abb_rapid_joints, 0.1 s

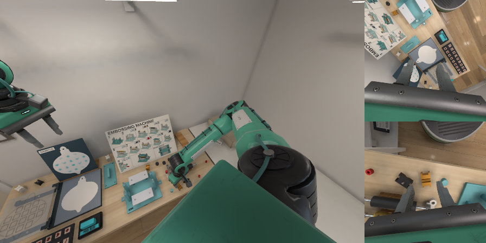R joints 60 56 -111 116 52 -60 72, 370 -277 70, -3 0 -100, -3 100 0, 47. L joints 108 23 -94 88 -73 93 -89, 606 60 534, 0 0 -100, -44 90 0, 47. Torso joints 862. Base. Camera 118 -60 841, 54 -52 -66, -69 -73 0
T_ROB_R: MoveAbsJ [60.2,56.4,-111.1,116.1,51.6,-60.2,71.7], vmax, fine, tool0;
T_ROB_R: g_MoveTo 47.1;
T_ROB_L: MoveAbsJ [108.2,23.1,-94.4,88.4,-73.4,93.1,-88.8], vmax, fine, tool0;
T_ROB_L: g_MoveTo 47.1;
Set_torso [862.4];
Set_base [0.0,0.0,0.0];

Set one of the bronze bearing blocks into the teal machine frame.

T_ROB_R: MoveAbsJ [58.6,55.7,-111.3,114.4,49.1,-58.2,74.2], vmax, fine, tool0;
Set_base [0.0,-0.1,0.0];
